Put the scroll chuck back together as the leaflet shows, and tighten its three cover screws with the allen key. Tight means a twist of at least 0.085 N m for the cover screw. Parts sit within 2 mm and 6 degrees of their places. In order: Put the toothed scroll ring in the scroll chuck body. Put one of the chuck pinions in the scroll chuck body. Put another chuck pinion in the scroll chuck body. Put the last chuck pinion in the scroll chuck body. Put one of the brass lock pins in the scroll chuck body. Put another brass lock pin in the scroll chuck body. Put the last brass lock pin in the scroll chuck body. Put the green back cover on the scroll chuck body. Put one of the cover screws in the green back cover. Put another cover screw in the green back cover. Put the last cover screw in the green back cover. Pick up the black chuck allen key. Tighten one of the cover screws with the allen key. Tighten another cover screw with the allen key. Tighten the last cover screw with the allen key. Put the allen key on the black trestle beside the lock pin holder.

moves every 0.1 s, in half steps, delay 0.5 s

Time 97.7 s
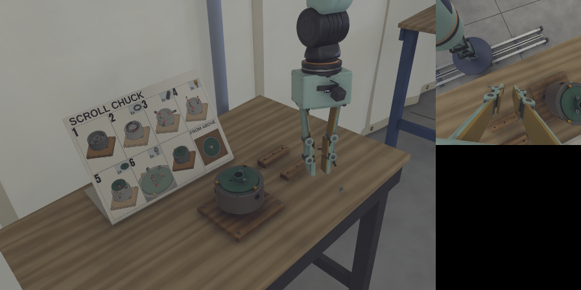C534 R560658455499598479401497489025e585461455

hold
R501502498
hold
hold
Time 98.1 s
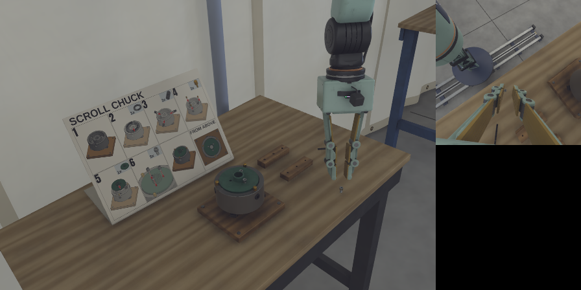C534 R571665458497597474400499505025e586467469

hold
hold
R500512497
R499526494
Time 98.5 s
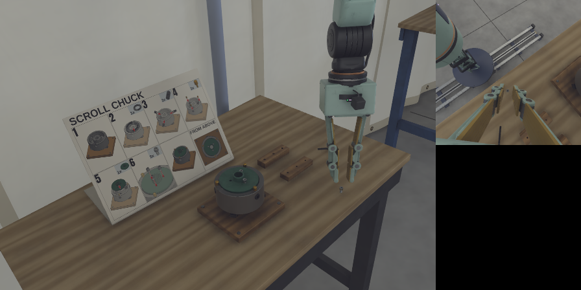C534 R572666458498597474400500506025e585468469

R501534493
R501534493
R499526494500500500500
R498518496500502500475
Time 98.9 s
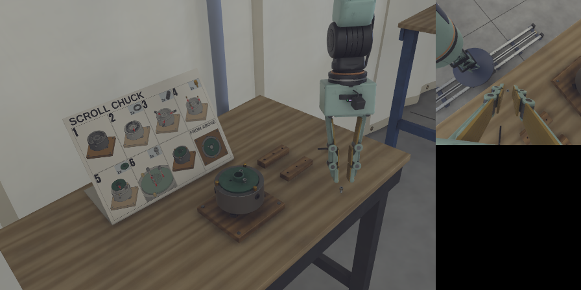C534 R572667457498597475400500505025e585468469

R500508497
R500504500
hold
hold
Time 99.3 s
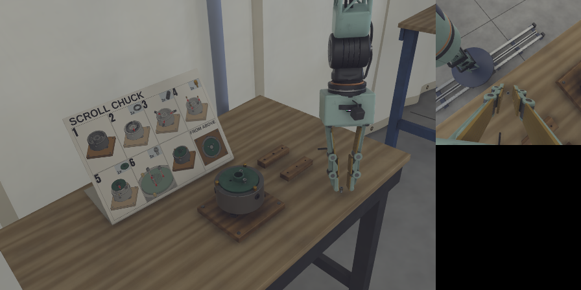C534 R572674456499597474400500506025e579474472

R500500500
hold
hold
hold
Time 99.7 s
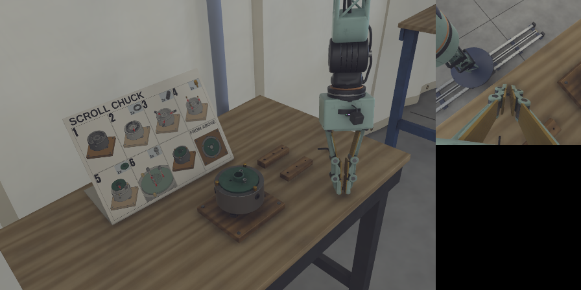C534 R572675456498597474400500506008e578476473

R500484500
R496468499500504500500
R484450498500516500500
R468444495498526499500
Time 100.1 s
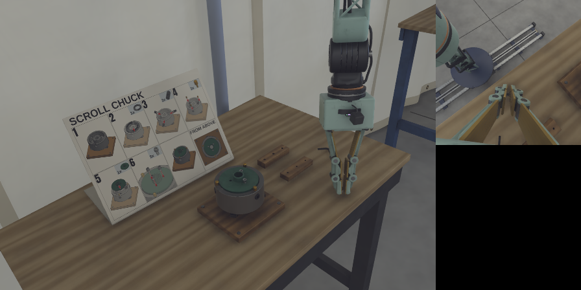C534 R572675456498597474400500506008e578476473

R453442491498532499500
R442444490499536502500
R433448491499538502500
R429452493499536502500
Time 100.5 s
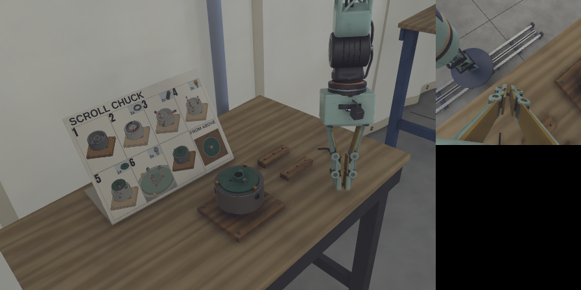C534 R570669456497597475401500511008e582470469

R423456490498536503500
R422462489498538503500
R421464491498538503500
R419468489500536503500
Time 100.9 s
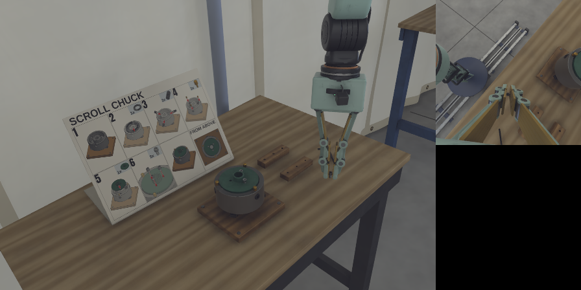C534 R560658454492597477406500535008e587461458

R417470488500536503500
R417472485499538504500
R416476490499538504500
R415480489499538504500
